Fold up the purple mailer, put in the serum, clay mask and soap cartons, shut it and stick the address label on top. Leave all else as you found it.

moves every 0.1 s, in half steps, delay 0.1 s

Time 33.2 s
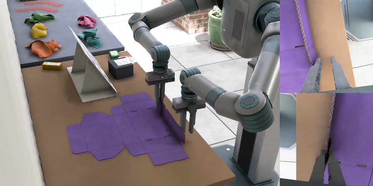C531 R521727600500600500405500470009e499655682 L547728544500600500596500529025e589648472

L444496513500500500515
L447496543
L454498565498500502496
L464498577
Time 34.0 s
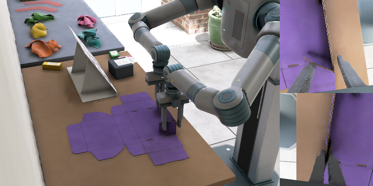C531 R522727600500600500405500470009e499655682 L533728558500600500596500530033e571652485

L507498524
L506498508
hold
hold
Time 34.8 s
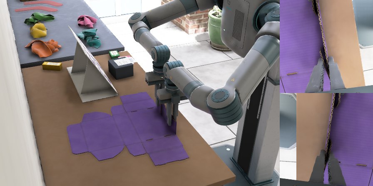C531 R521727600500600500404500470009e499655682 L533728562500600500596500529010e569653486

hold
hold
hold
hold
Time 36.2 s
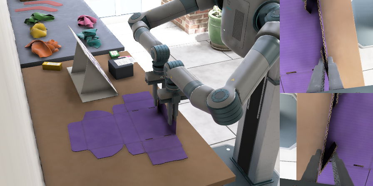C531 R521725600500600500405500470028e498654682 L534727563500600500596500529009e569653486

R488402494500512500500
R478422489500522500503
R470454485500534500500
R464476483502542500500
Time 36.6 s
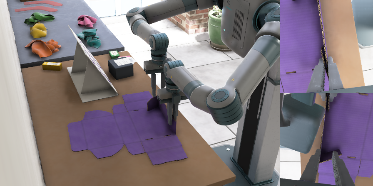C531 R519712599500600500403500477031e496647681 L534727563500600500596500529009e569653486

R462490481500548500500
R459496479500550500500
R457498479500548502500
R457498479500548502503
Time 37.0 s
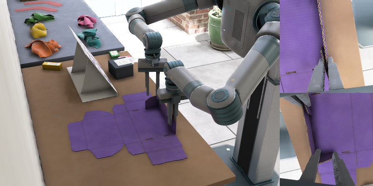C531 R512710595500600500400500505031e496646679 L534727562500600500596500529009e569653486

R457498479500548502500
R457498479500548500500
R457500479500548500500
R457500479500548500500e500498482
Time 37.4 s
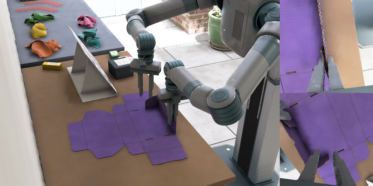C531 R504710592500600501406500533034e496647676 L534727562500600500596500529009e569653486

R457498477498548502500
R457496477498548502503
R457498479500548502500
R457498479500548500500
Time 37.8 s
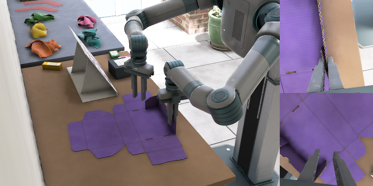C531 R496710587500600500421500562037e496647672 L534727562500600500596500529009e569653486

R457498479500548500500
R457498479498548500500
R458500481500548502500
R460502481500548502503
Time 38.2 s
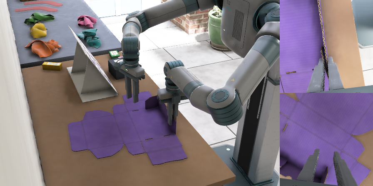C531 R488710583501600500442500581037e497648668 L534727562500600500596500529009e569653486

R464504481500548502500
R468514485498546502500
R474546487498534502500
R476582491500522502500
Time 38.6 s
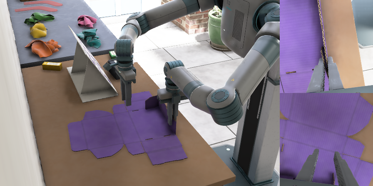C531 R483712580500600500463500593040e497648664 L534727562500600500596500529009e569653486

R486616494e524550479
R494626498e526552483
R500600500
R500564502 L500498502500498500519
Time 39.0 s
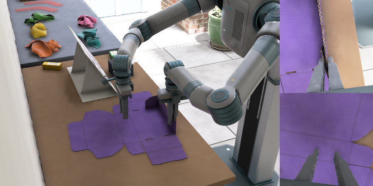C531 R480731579500600501470499595040e501656661 L534727562500600500596500529009e569653486

R502534502 L500496500
R502520502498500500500
R502514502 L500496500500498500500
L500490500
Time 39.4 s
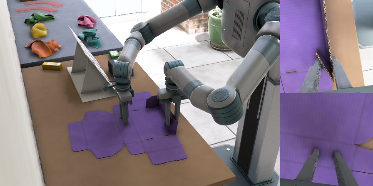C531 R480736579500600500470500595040e502660661 L534727562500600500596500529028e569653486

L498450498
L496410496500498500503e486446484
L488400490500488500500
L480422482502476500506
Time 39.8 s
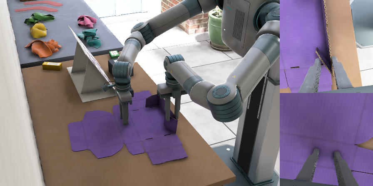C531 R480736579500600500470500595040e503660660 L533716562500600500595500532031e568646485

L471454475502464498500
L467476469502456498503
L463490467500452498500
L461498465500452500504
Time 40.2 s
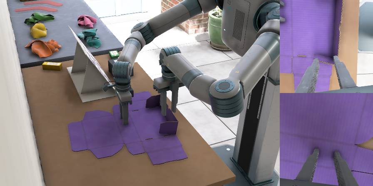C531 R480736579500600500470500595040e503660660 L529710557501600501587499550038e568643483

L459500465500452500500
L461500465500452500504
L459498465502450500500
L459498465502450500504
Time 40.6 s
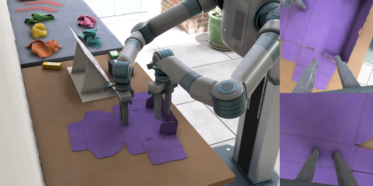C531 R480736579500600500470500595040e503660660 L522710551501600501569499573046e570643482

L459498463500450500500
L459498465500452500504
L459500465500452500500
L459500465500452500504
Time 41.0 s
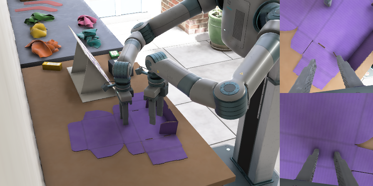C531 R480736579500600500470500595040e503660661 L515710545501600502544498590054e571643481

L459498465500452500500
L461498465500452500504
L459498465502452500500e498496500
L459500463502450500504
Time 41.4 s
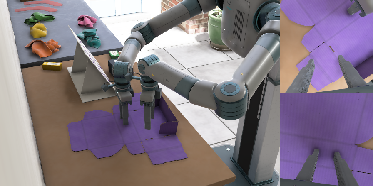C531 R480736579500600500470500595040e503660660 L507710538500600503513497599062e571644481

L459500463500450500500
L463502467500450500504
L465506471500452500500
L469518475500454500500
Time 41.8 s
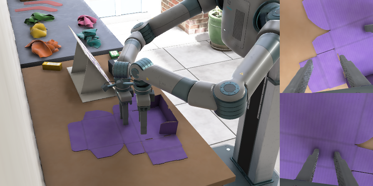C531 R480736579500600500470500595040e503660661 L501710533500600504487496599070e571643481

L475554479500468500500
L482586484
L490578490
L496544496
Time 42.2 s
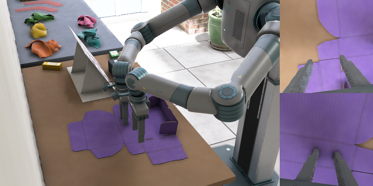C531 R480736579500600500470500595040e503660661 L496722529500600504470496595070e570649484

hold
hold
hold
L494534504500504502500
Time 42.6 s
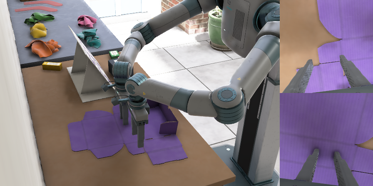C531 R480736579500600500470500595040e503660661 L496723528499600504470496595070e571650484

L490566508500506500500e490526520
L492582508e491532524
L494568504
L498540502
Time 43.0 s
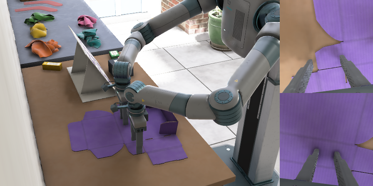C531 R480736579500600500470500595040e502660661 L495733529500600504472496596070e570653486

L500518502
L498504510
L494504520
L495504522
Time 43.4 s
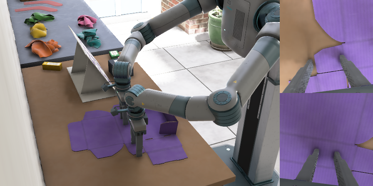C531 R480736579500600500470500595040e503660660 L495736530499600503472496596069e569655488

L496502518504500502500
L498492510516500506500
L500478508528500509500
L500460510540500511500
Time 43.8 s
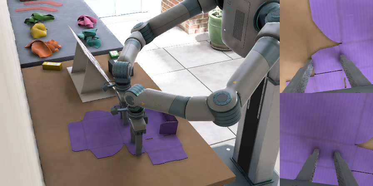C531 R480736579500600500470500595040e502660660 L494736531497599510472490596071e571656487

L498446514540500511500
L497440522534500509500
L493440530522500507500
L489444542510502504500
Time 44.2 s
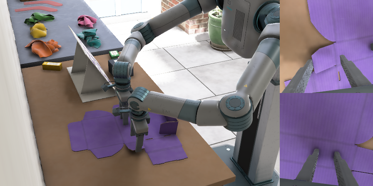C531 R480736579500600500470500595040e502660661 L494728532492596527473472592072e577656482

L485452554500502500500
L482472570500502500500
L476494587504500502500e459508535
L474516599512500504500e463522541
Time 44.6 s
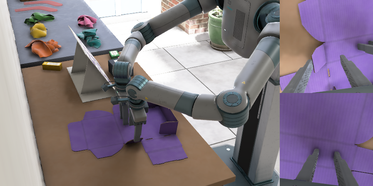C531 R480736579500600500470500595040e503660661 L492719538492596526473473592072e574653483

L472536607516502504482
L476568595
L484598566514502502482
L493596528
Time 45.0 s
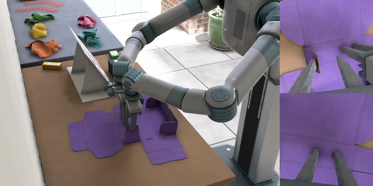C531 R480736579500600500470500595040e503660660 L488723554493595530474470592041e566654490

L500566510
L504546502502500504500
R500508504
R500480510 L502520500
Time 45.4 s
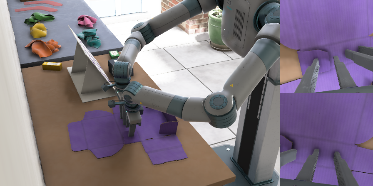C531 R480736579500600500470500595040e503660660 L487733556490594533474466590038e568662493

R497452522500500500512
R487444548498500500500
R480456577496502498521
R476480597
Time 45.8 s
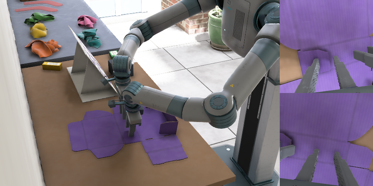C531 R479730584500600499470500595040e501658664 L487733556491594533474466590038e568662493

R474492603496504498530e494494600
R473498603e498492600
R474500599496502498500e500490592
R484500570
